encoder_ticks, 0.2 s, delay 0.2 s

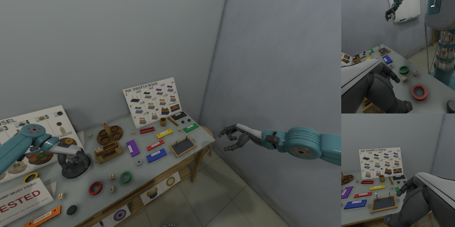R joints 121 82 -143 126 66 -15 69, 408 -236 249, 0 67 -74, 100 0 0, 34, tips 15 13 125, 15 80 125, 6 44 74. L joints 34 54 -26 60 101 -100 -71, 366 417 126, -41 -15 -90, -33 95 -1, 34, tips 15 -13 124, 15 -80 126, 6 -44 74. Torso joints 409. Base. Camera 122 -2 654, 76 -2 -65, -2 -100 0
3425,2984,426,3486,2801,1880,2838,34,15,13,125,15,80,125,6,44,74,2437,2663,1749,2733,3194,914,1235,34,15,-13,124,15,-80,126,6,-44,74,409,0,0,2048

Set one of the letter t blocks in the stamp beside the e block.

3424,2983,426,3486,2801,1881,2837,34,15,13,125,15,80,126,7,44,74,2503,2638,1669,2693,3142,808,1086,34,15,-13,124,15,-79,126,6,-44,74,409,0,0,2048
